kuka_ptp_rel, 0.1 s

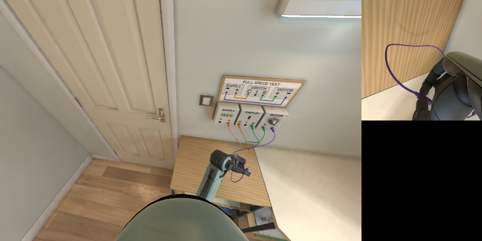R joints 30 1 130 -29 -89 -78, 390 -357 196, -29 -87 -39, 82 -1 -57, 0, tips 22 45 128, 25 69 130, 8 54 76, -14 52 67. Torso joints 671. Base. Camera 111 1 854, 71 1 -70, 2 -100 0

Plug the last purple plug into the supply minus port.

PTP_REL {A1 -4.17, A2 0.37, A3 -1.30, A4 -6.20, A5 -0.27, A6 -1.33}
